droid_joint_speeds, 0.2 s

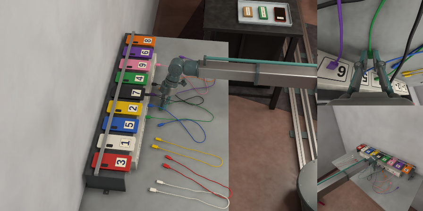R joints 5 86 233 233 16 -73 -53, 1025 -19 19, 24 24 -94, -71 71 0, 12. Torso joints 613. Base. Camera 903 1226 1434, 8 -66 -75, -99 -11 0

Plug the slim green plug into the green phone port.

[0.10, 0.07, -0.005, -0.005, -0.04, -0.02, 0.18, 1.00, 0.000, 0.000, 0.000, 0.00]
